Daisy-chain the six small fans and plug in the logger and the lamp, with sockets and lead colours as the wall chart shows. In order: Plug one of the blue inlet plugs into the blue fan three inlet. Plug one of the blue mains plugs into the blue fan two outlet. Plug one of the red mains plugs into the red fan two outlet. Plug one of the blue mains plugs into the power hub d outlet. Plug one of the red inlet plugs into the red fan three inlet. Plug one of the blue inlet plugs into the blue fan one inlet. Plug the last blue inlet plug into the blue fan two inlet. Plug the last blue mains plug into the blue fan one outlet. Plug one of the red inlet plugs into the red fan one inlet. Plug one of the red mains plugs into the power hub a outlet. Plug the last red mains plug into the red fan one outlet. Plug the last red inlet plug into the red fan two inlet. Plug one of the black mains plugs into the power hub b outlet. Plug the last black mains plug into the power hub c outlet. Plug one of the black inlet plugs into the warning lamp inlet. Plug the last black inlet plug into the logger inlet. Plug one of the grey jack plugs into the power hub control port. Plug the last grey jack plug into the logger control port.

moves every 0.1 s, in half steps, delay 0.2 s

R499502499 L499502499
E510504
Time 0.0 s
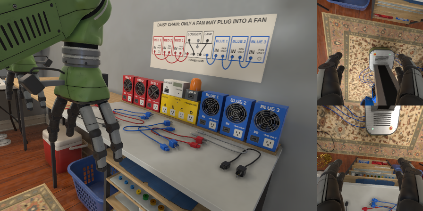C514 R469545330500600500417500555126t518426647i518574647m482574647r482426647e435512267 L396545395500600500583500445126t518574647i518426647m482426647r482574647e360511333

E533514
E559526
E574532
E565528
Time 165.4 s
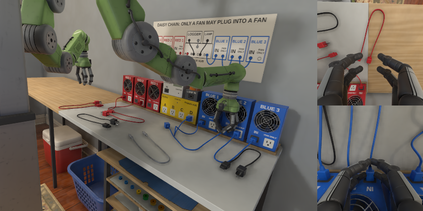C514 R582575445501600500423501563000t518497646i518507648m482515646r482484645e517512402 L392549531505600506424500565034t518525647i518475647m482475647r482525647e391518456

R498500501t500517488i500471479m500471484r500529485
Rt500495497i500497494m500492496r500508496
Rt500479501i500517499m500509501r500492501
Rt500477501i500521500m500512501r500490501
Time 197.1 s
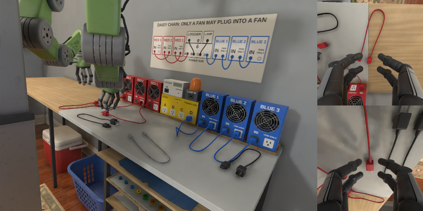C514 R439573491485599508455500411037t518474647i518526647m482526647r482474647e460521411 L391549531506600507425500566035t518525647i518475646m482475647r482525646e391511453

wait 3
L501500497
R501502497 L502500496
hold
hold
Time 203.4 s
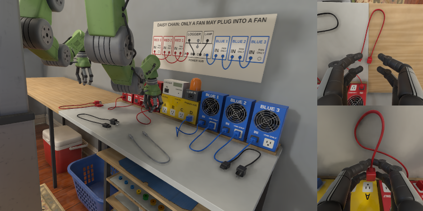C514 R502574497512598514423500564000t518499646i518508646m482518646r482485645e477523414 L392549531506600507425500566035t518525647i518475646m482475647r482525646e391511452

R513504513
Rt500526483i500463475m500463479r500535480
R503502501t500520488i500470483m500470486r500527487
Rt500514493i500479490m500479492r500518493
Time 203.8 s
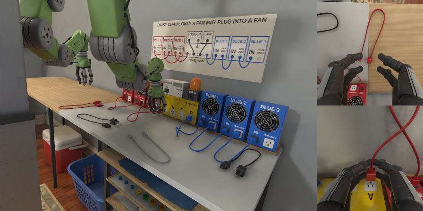C514 R506576501513598514425500566000t518499646i518508646m482518646r482485645e479522417 L392549531506600507425500566035t518525647i518475646m482475647r482525646e391511452

Rt500513493m500480492r500517493
Rr500518493
hold
hold
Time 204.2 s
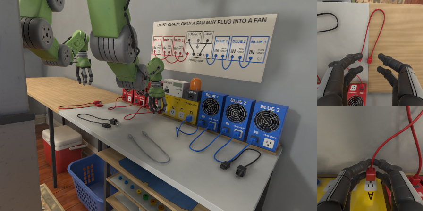C514 R506576501513598515424500566000t518498646i518508647m482518646r482484646e479522417 L392549531506600507425500566035t518525647i518475646m482475647r482525646e391511452

R504500500509494495500
R507502500515488491500
R507502500512490493500
R505502501
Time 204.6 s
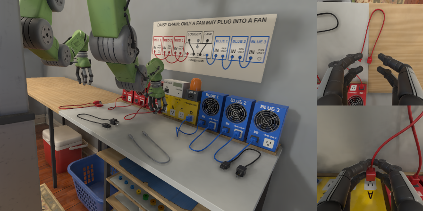C514 R507576501515597520422499562000t518498646i518508647m482518646r482484646e478524414 L392549531506600507425500566035t518525647i518475646m482475647r482525646e391511452

hold
R504502502
R504502502
R507500503
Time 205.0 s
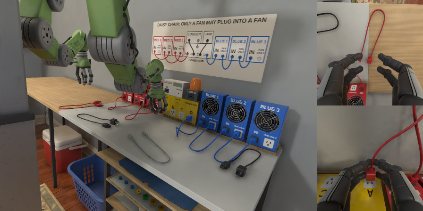C514 R507576502516596522421499561000t518498646i518508647m482518646r482484646e478524413 L392549531506600507425500566035t518525647i518475646m482475647r482525646e391511452

R507500503
R508500505
R509502506
R509500506
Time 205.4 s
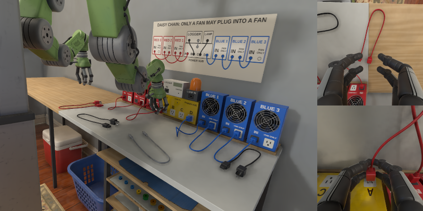C514 R509576503516596522421499561000t518498646i518508647m482518646r482484646e479523415 L392549530506600507425500566035t518525647i518475646m482475647r482525646e391511452

R505500504
Rt500517490i500475486m500476489r500523489
Rt500520488i500471483m500472486r500527487
Rt500522486i500468480m500468484r500530484
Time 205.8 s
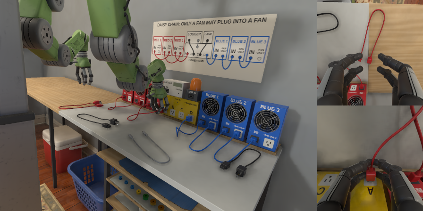C514 R509576504516596522421499561000t518499646i518508647m482518646r482484646e479523416 L392549530506600507425500566035t518525647i518475646m482475647r482525646e391511452

R503500501t501526483i500463475m500463479r500535480
R506500506t501528481i500460471m500460476r500538477
R511500510
R513500513
R515500514
R517500516r500538477
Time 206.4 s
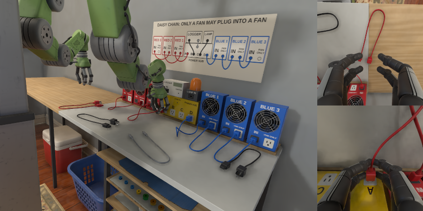C514 R510576505516596522421499561000t518499646i518508646m482518646r482484645e480522418 L392549530506600507425500566035t518525647i518475646m482475647r482525646e391511452

R519500519
hold
hold
R512498512
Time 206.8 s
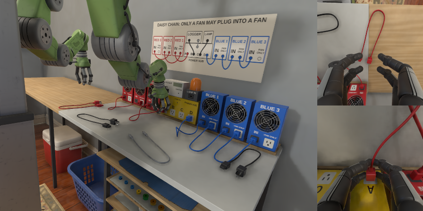C514 R512576507515596522421499561000t519499646i518508646m482518646r482484645e481520419 L391549530506600507425500566035t518525647i518475646m482475647r482525646e391511453

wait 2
R506498506
R502498499
R498498497
R497498495 L502502499
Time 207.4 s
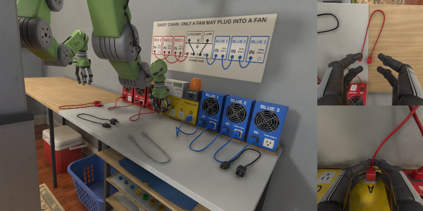C514 R511576507516596522421499561000t519499646i518508646m482518646r482484645e481521419 L391549530506600507425500566035t518525647i518475646m482475647r482525646e391511453

R497498495
hold
hold
hold
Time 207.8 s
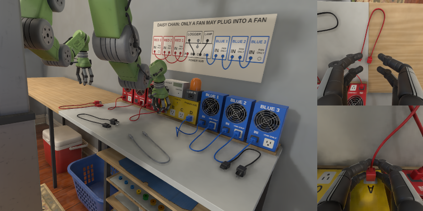C514 R511576506516596522421499561000t519499646i518508646m482518646r482484645e480522418 L392549531506600507425500566035t518525647i518475646m482475647r482525646e391511453

R499498498t500527481 L503508501502502499500t500501500i500499500m500499500
Rt500516489i500472482m500470485r500528486 L506520506502504499500
R499498498t500493498i500496495m500491496r500507497 L513538513503510498500
R500500500t500479500i500515500m500506500r500492501 L518552522505516497500
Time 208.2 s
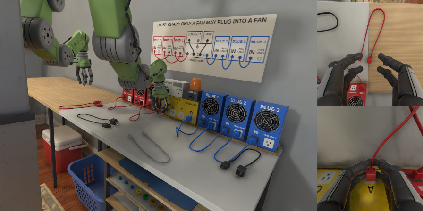C514 R511576507516596522421499561000t518499646i518508646m482518646r482484645e480521418 L392550531506600507425500567035t518526647i518474646m482475647r482525646e391512453

Rt500479501i500520501m500509501r500489501 L524566528506524494500
Rt500482502i500522502m500509501r500489501 L526572531506528494500
R501500497i500511501m500506501r500493501 L525570529506526494500
Rt500497500i500503500m500502500r500498500 L523562526506520494500
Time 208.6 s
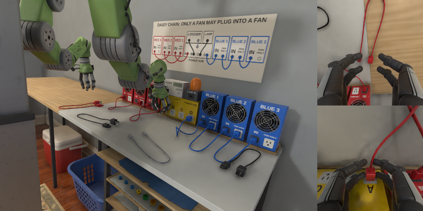C514 R511576507516596523421499561026t518479646i518521646m482523646r482477646e480521418 L396561536510599508435500576036t518526647i518474646m482474647r482525646e392517456

Ri500499500r500501500 L516544518504514495500
R500500496i500498500m500499500 L511526510505508497500
R497490490 L505512504503504498500
R492478484 L502508499
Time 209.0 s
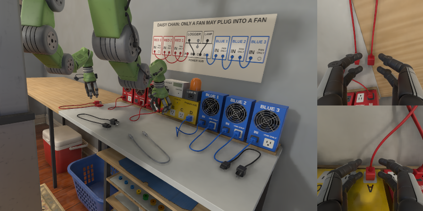C514 R511576507516596522421499561037t518474646i518527647m482527647r482473646e480521418 L400572542514599509445501584037t518526647i518474646m482474647r482525646e392520459

R491460470
R496446455
R513448429498502501500
R527460406497502502500
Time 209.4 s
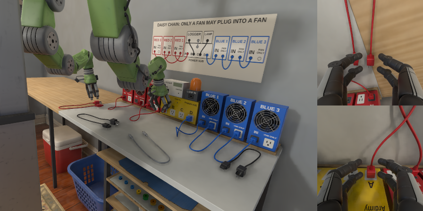C514 R510570503516596523421499561036t518474646i518526647m482526647r482474646e479523413 L401573542515598509446500584037t518526647i518474646m482474647r482525646e392521459

R541474394495502503500
R547484392
R550490393494502501500
R550490393492502502500
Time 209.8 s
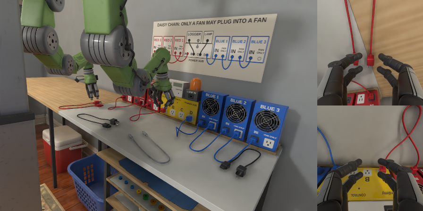C514 R516561484515596522421498562036t518474646i518526647m482526647r482474646e480527400 L401573542515598509446500584037t518526647i518474646m482474647r482525646e392521459

R550490393493502504500
R549490391493502504500
R549492391493502504500
R550490393492502502500
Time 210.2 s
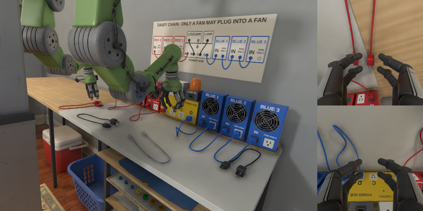C514 R526559463513597519422499562036t518474646i518526647m482526647r482474646e479528389 L401573542515598509446500584037t518526647i518474646m482474647r482525646e392521459

R550490393492502502500
R551490392493502504500
R553492395493502504500
R556492396
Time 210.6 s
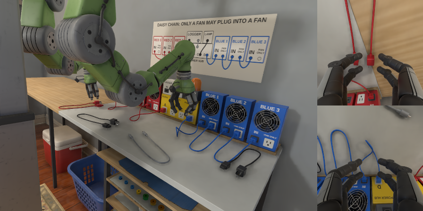C514 R536556441511598515423499563036t518474646i518526647m482526647r482474646e479526381 L401573542515598509446500584037t518526647i518474646m482474647r482525646e392521459

R556492396494502501500
R558490395493502504500
R553490395493502504500
R550490393494502501500
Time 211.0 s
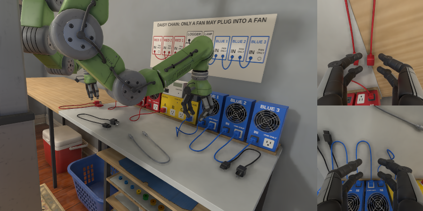C514 R547554420509599512423499564036t518474646i518526647m482526647r482474646e481523377 L401573542515598509446500584037t518526647i518474646m482474647r482525646e392521459

R542492388494502501500
R538490388494502501500
R532492399495502503500
R530494414
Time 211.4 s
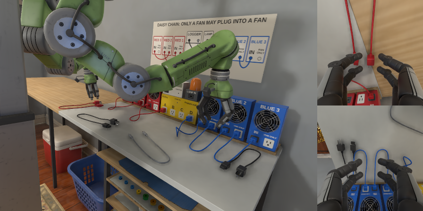C514 R557551399507599509424499565036t518474646i518526647m482526647r482474646e484519373 L401573542515598509446500584037t518526647i518474646m482474647r482525646e392521459

R524496439
R516498460 L500502500
R506500480
R500502493497500499500
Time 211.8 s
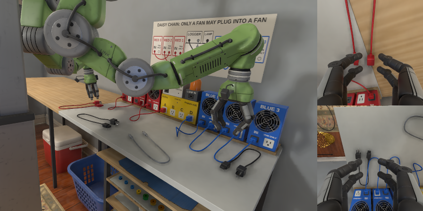C514 R562549383506600508424499565036t518474646i518526647m482526647r482474646e487516371 L401573542515598509446500584037t518526647i518474646m482474647r482525646e392521459

R499502498
hold
hold
hold
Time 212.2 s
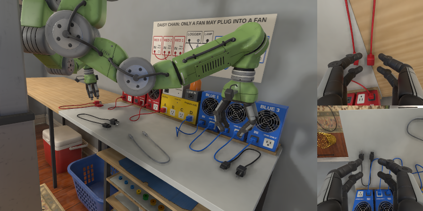C514 R563549382506600507424500565036t518474646i518526647m482526647r482474646e488516371 L401573542515598509446500584037t518526647i518474646m482474647r482525646e392521459

R500504500
L497502499
hold
hold
hold
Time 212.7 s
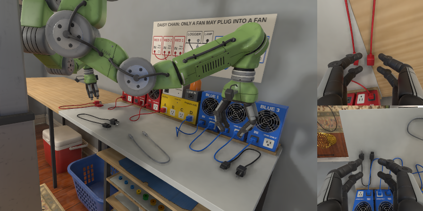C514 R563549382506600507424500566036t518474646i518526647m482526647r482474646e488516371 L401573542515598509446500584037t518526647i518474646m482474647r482525646e392521459

L500510500
L499522503
L499536503
L499540503
L499538498
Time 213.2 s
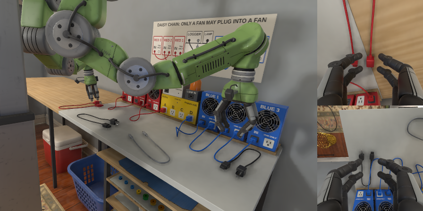C514 R563549382506600507424500566036t518474646i518526647m482526647r482474646e488516371 L401577543515598509446500584037t518526647i518474646m482474647r482525646e392522460

L497526499
L497516499
L499508498
hold
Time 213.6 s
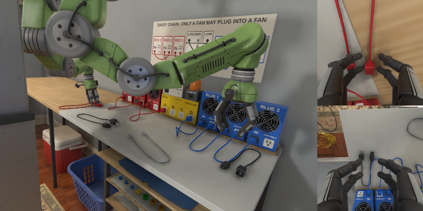C514 R563549382506600507424500565036t518474646i518526647m482526647r482474646e488516371 L401583543515598509446500584037t518526647i518474646m482474647r482525646e392523460

hold
L500502500
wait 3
Lt500495500i500505500m500505500r500495500
hold
Lt500495500m500505500
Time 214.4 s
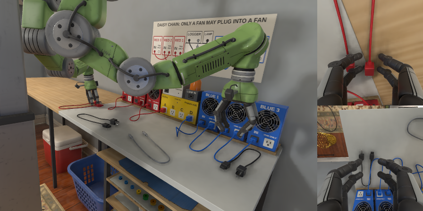C514 R563549382506600507424500566036t518474646i518526647m482526647r482474646e488516371 L401583543515598509446500584036t518526647i518474646m482474647r482525646e392523460

Lt500495500i500505500m500505500r500495500
Lt500495500i500504500m500505500r500496500
Lt500495500i500504500m500505500r500495500
Lt500495500i500505500m500501500r500500501
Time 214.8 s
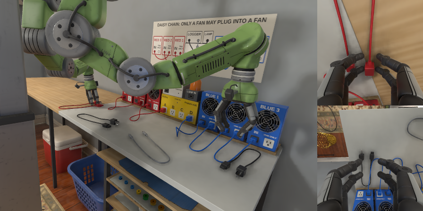C514 R563549382506600507424500566036t518474646i518526647m482526647r482474646e488516371 L401583543515598509446500584024t518519647i518480646m482480647r482520646e392523460

Lt500495500r500501500
Lt500495500i500504500
Lt500495500i500505500r500500499
Lt500495500
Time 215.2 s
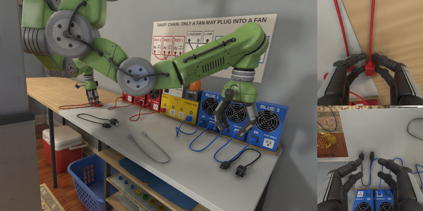C514 R563549382506600507424500566036t518474646i518526647m482526647r482474646e488516371 L401583543515598510446500584013t518513647i518484646m482481647r482520647e392523460

Lt500495500i500505500
Lt500495500i500505500
L499502498t500495500i500505500
Lt500494500i500506500
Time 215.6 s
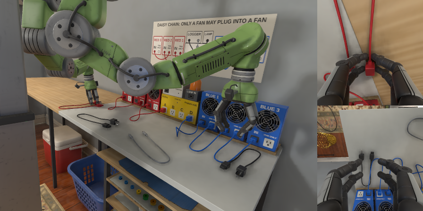C514 R563549382506600507424500565036t518474646i518526647m482526647r482474646e488516371 L401583543515598510446500584003t518508647i518489647m482481647r482520646e392523460

Lt500493499i500507499
Lt500496498i500504498m500502499r500499500
Lt500485492i500520490m500519493r500482494
Lt500474484i500535478m500534483r500467484
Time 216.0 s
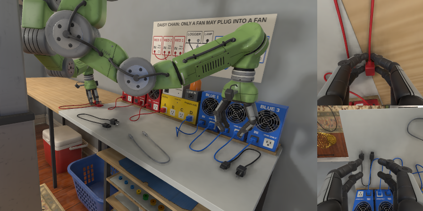C514 R563549382506600507424500566036t518474646i518526647m482526647r482474646e488516371 L401583543515598510446500584001t518506649i518489648m482481647r482520646e392523460

Lt500468479i500543469m500542474r500458475
L499498498t500472482i500540473m500538477r500462478
L499486498t500480488i500531482m500530485r500471486
L499470498t500486493i500523489m500521491r500480492
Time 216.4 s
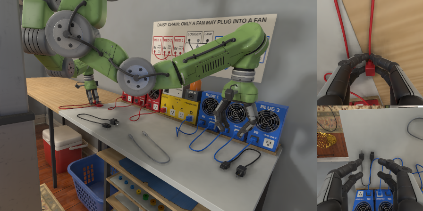C514 R563549382506600507424500566036t518474646i518526647m482526647r482474646e488516371 L401583543515598509446500584000t518502646i518492646m482484646r482517646e392523460

L500452500t500487493i500522489m500520492
L503434493t500486493
L513416483500496500500t500485491i500524487m500523490r500478490
L527410467498494501500t500482489i500528484m500527487r500474488
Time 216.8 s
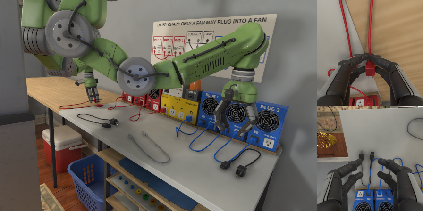C514 R563549382506600507424500566036t518474646i518526647m482526647r482474646e488516371 L401575543515598510446500584000t518502646i518491647m482484646r482518646e392521459

L541414452498494501500t500479487i500532481m500531484r500470485
L556428443499494498500t500476485i500535477m500534481r500466482
L570442439499492498500t500474483i500538474m500538478r500463479
L583456445499492498500t500472480i500541470m500541474r500460475
